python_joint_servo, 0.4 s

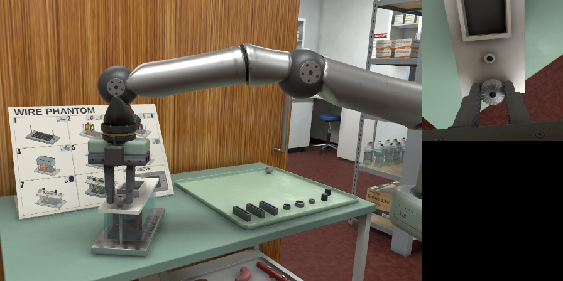R joints 7 69 4 33 -4 79 99, 763 -79 981, 0 0 -100, -97 24 0, 27. Torso joints 590. Base. Camera 739 644 1242, -21 -96 -19, -98 21 4
arm.servo_j([0.128, 1.206, 0.074, 0.570, -0.071, 1.370, 1.729])
arm.gripper.move(0.027)
torso.move(0.590)
base.move(0.000, 0.000, 0.000)

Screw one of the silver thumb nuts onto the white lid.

arm.servo_j([0.094, 1.212, -0.051, 0.557, 0.050, 1.377, 2.543])
arm.gripper.move(0.000)
